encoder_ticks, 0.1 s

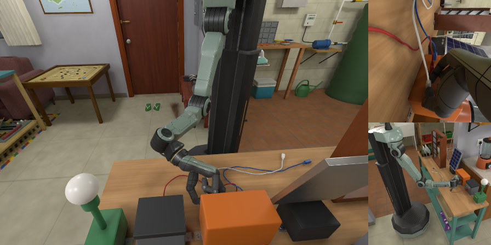R joints -21 23 78 65 -83 -136, 575 412 46, 44 69 -58, -79 60 12, 4, tips 21 39 128, 24 69 131, 8 54 74, -13 52 66. Torso joints 560. Base. Camera 837 583 557, -57 -62 -55, -73 68 -1
1814,2306,2936,2785,1107,498,4,21,39,128,24,69,131,8,54,74,-13,52,66,560,0,0,2048

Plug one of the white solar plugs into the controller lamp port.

1814,2308,2933,2785,1107,498,5,21,38,128,25,69,131,8,54,74,-13,52,66,560,0,0,2048
